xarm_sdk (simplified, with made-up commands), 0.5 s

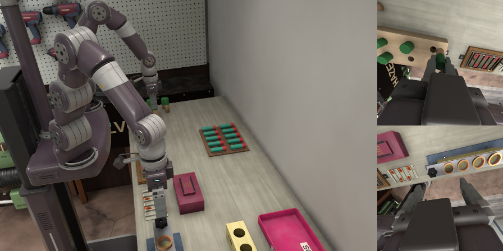R 305 -451 224, 0 0 -100, 0 -100 0, 94. L 346 227 169, 1 -1 -100, 2 -100 1, 23. Base. Camera 302 -1106 843, 13 85 -52, 98 -18 -6
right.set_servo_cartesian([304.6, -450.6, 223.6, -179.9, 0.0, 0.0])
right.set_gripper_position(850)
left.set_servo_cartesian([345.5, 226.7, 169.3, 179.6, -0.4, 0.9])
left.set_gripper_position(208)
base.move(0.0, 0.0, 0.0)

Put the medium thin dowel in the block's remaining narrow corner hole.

right.set_servo_cartesian([305.1, -450.5, 223.5, -180.0, 0.0, 0.0])
left.set_servo_cartesian([326.9, 250.0, 138.6, 180.2, -0.1, 0.9])
left.set_gripper_position(0)
base.move(-0.2, 0.0, 0.0)
